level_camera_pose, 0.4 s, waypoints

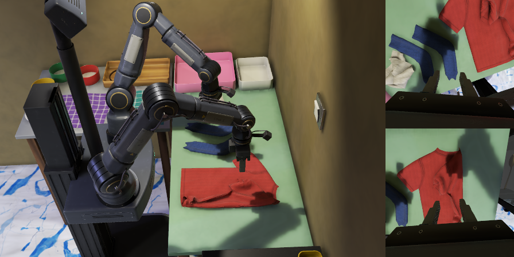R 110 1177 1061, 0 100 0, 2 0 -100, 44. L 8 1166 1317, 0 100 0, -48 0 -88, 45. Base. Camera 1368, -4 68 73, 100 6 0
R527794515500600500502500400044 L502792579500600500452500412045 B500500500

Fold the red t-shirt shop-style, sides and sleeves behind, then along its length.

R507799505500599517502517401047 L515801561499599489472489405042
